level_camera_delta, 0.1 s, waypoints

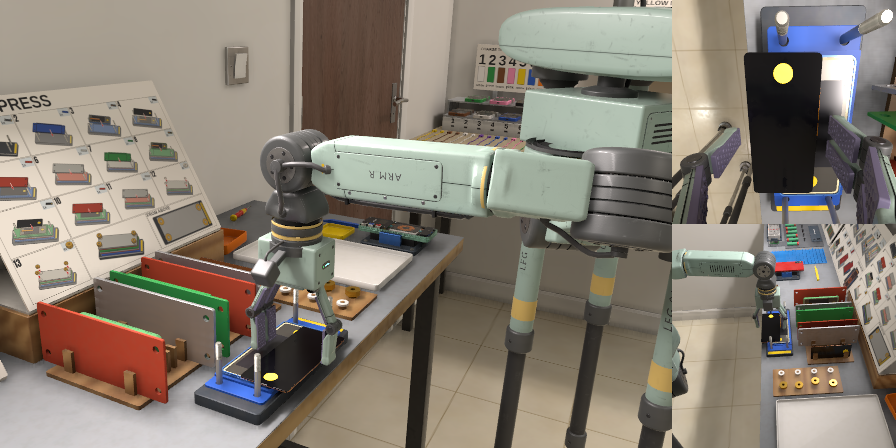R -40 409 749, 0 100 0, -89 0 46, 86. Base. Camera 1306, 1 31 95, 100 -3 0

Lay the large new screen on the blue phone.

R501505500500501500500 B500500500
